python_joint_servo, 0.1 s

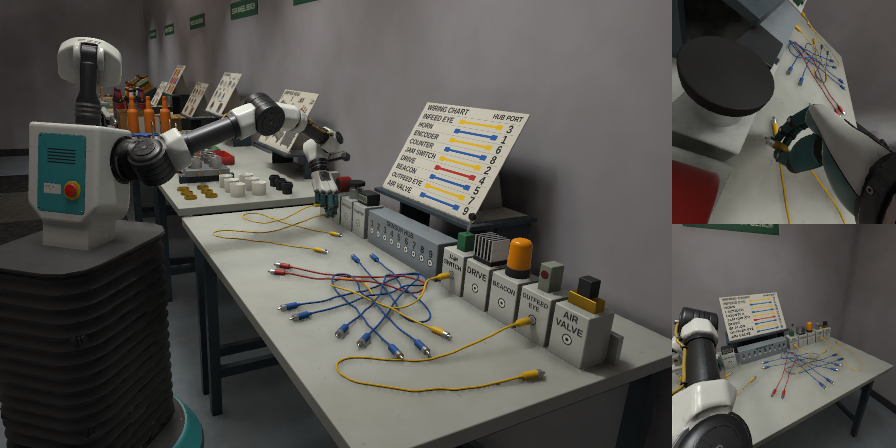R joints -43 137 55 -57 87 -51, 464 -562 64, 0 0 -100, -84 -55 0, 9, tips 15 35 124, 24 59 125, 6 59 125, -10 41 57, -22 41 52. Torso joints 193. Base. Camera -1116 -961 522, 93 22 -29, 24 -97 3
arm.servo_j([-0.750, 2.395, 0.957, -0.996, 1.520, -0.890])
arm.gripper.move(0.009)
arm.move_thumb(0.015, 0.035, 0.124)
arm.move_index(0.024, 0.059, 0.125)
arm.move_middle(0.006, 0.059, 0.125)
arm.move_ring(-0.010, 0.041, 0.057)
arm.move_little(-0.022, 0.041, 0.052)
torso.move(0.193)
base.move(0.000, 0.000, 0.000)

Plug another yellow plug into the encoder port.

arm.servo_j([-0.618, 2.382, 1.154, -1.103, 1.482, -0.856])
arm.gripper.move(0.000)
arm.move_thumb(0.018, 0.057, 0.115)
arm.move_index(0.022, 0.049, 0.122)
arm.move_middle(0.005, 0.048, 0.120)
arm.move_ring(-0.011, 0.042, 0.057)
arm.move_little(-0.021, 0.041, 0.052)
